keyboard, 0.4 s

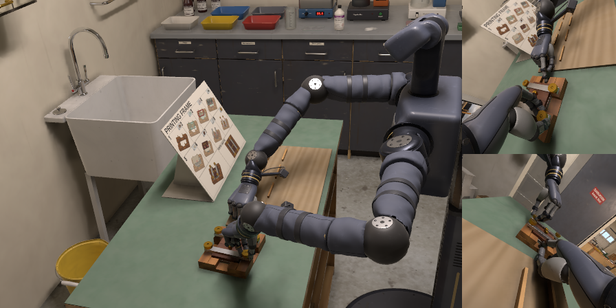R -37 970 1232, -13 94 -32, -37 -35 -86, 0, tips 33 78 94, 29 110 121, 5 40 64, -10 37 59, -22 38 54. L -36 912 1049, 0 100 0, 45 0 -89, 15, tips 22 -32 124, 24 -62 125, 6 -60 124, -10 -40 59, -21 -40 53. Base. Camera 966, -4 50 87, 100 8 0

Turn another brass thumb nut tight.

L> r1 e11 x14 thumb -3 -2 -2 index 0 2 -1 middle 0 -1 1 ring 0 -1 -1 little -1 -1 -2
